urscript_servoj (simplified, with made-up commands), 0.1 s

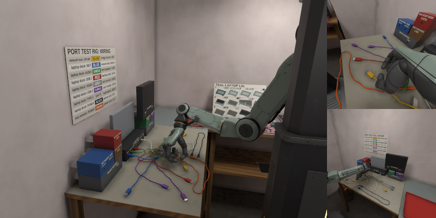R joints -62 20 77 40 -105 -55, 164 454 27, -26 -35 -90, -70 71 -7, 7, tips 22 38 129, 24 75 130, 8 52 89, -13 48 79. Torso joints 685. Base. Camera -743 310 545, 94 23 -27, 24 -97 1
servoj([-1.0830, 0.3526, 1.3382, 0.7051, -1.8269, -0.9681])
rq_move(239)
set_thumb([0.022, 0.038, 0.129])
set_index([0.024, 0.075, 0.130])
set_middle([0.008, 0.052, 0.089])
set_ring([-0.013, 0.048, 0.079])
set_torso([0.685])
set_base([0.000, 0.000, 0.0000])

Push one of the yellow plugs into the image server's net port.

servoj([-1.0724, 0.3296, 1.3614, 0.7071, -1.8113, -0.9492])
rq_move(238)
set_thumb([0.022, 0.037, 0.129])
set_index([0.023, 0.075, 0.130])
set_middle([0.007, 0.052, 0.089])
